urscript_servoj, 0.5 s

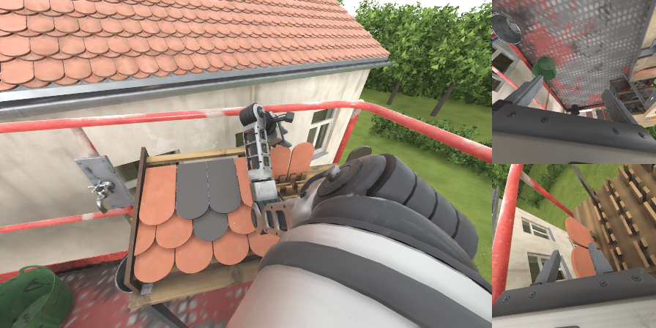R joints 29 16 35 102 -55 -101 -102, 308 -621 283, -27 -75 -60, -64 60 -47, 52. L joints 12 109 6 120 94 -88 49, 365 425 402, 29 25 -93, -36 93 13, 110. Torso joints 473. Base. Head -53 37. Camera 92 -70 592, 48 -64 -61, -80 -60 0
servoj([0.5075, 0.2854, 0.6145, 1.7824, -0.9622, -1.7707, -1.7760]) # right
rq_move(134) # right
servoj([0.2037, 1.8967, 0.1044, 2.0981, 1.6407, -1.5393, 0.8620]) # left
rq_move(0) # left
set_torso([0.473])
set_base([0.000, 0.000, 0.0000])
set_head([-0.9286, 0.6509])

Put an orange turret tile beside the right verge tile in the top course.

servoj([0.6972, 0.5959, 0.7702, 1.2960, -0.7864, -1.7747, -2.0374]) # right
servoj([0.2028, 1.8974, 0.1050, 2.0979, 1.6411, -1.5395, 0.8622]) # left
set_base([0.000, 0.000, 0.0001])
set_head([-0.9258, 0.6509])
